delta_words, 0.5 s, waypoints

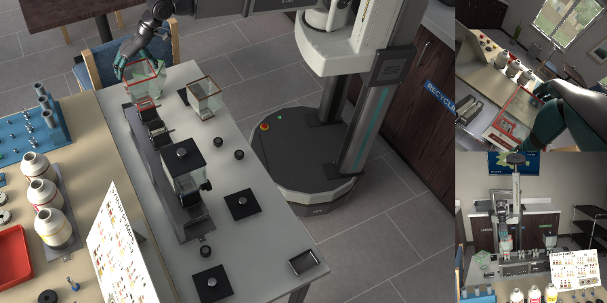R -303 965 1053, 0 100 -5, -90 -2 -44, 93, tips 15 -15 120, 21 108 116, 4 110 120, -13 110 117, -28 106 96. Base. Camera 1322, -1 80 60, 100 1 0

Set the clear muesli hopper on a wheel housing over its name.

R left 3 up 38 away 20t500497498i500503498m500503498r500503498l500503498 B500500500
